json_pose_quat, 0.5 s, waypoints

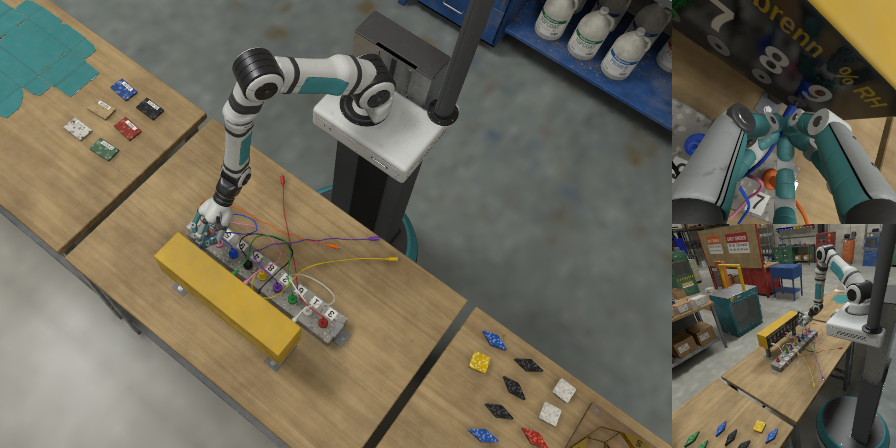R 585 -186 160, 69 0 -73, -21 -96 -20, 8, tips 0 -12 145, 8 -3 144, 7 9 144, -6 11 145, -11 -6 145. Base. Camera 1022 525 1965, -37 -22 -90, -61 79 6
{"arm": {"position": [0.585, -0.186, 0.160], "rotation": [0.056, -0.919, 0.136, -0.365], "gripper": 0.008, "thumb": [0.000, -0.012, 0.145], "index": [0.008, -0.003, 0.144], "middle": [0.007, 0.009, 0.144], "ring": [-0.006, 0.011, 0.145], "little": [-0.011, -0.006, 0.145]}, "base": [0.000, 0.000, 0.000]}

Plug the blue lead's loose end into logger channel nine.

{"arm": {"position": [0.590, -0.186, 0.161], "rotation": [0.056, -0.919, 0.136, -0.367], "gripper": 0.000, "thumb": [0.000, -0.010, 0.143], "index": [0.004, -0.001, 0.141], "middle": [0.003, 0.004, 0.141], "ring": [-0.003, 0.005, 0.141], "little": [-0.005, -0.001, 0.141]}}
